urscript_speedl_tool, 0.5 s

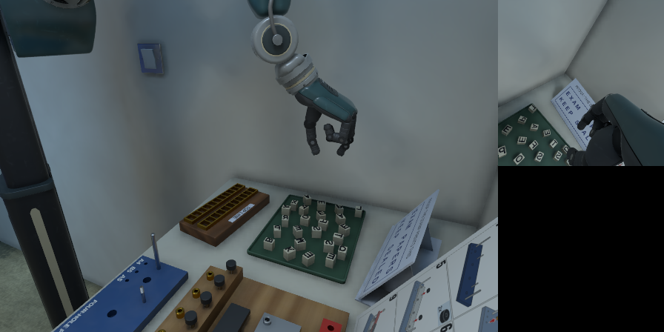R 146 221 560, 1 100 9, 99 0 -14, 18, tips 15 24 125, 15 70 126, 6 44 74, -10 40 67, -22 39 60. Base. Camera 439, -1 41 91, 100 2 0

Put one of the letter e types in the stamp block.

speedl(in_tool([0.000, 0.000, 0.002, -0.01, 0.01, 0.02]), a=5)
rq_move(215)
set_thumb([0.000, 0.001, 0.000])
set_index([-0.001, 0.005, 0.000])
set_middle([0.000, 0.000, 0.000])
set_ring([0.000, 0.000, 0.000])
set_little([0.000, 0.000, 0.000])
set_base([0.000, 0.000, 0.000])
